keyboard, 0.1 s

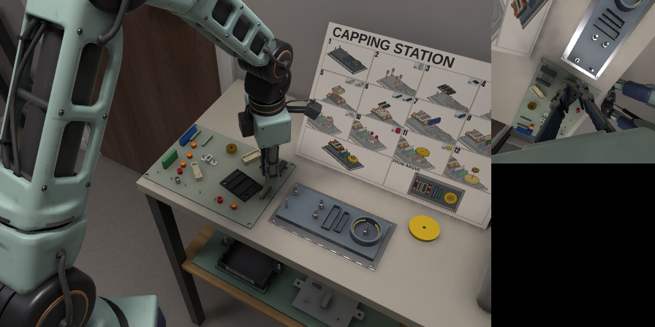R 4 702 608, 0 100 1, 24 1 -97, 17. Base. Camera 775, -5 74 67, 100 6 0

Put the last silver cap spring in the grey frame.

> a22 w4 e2
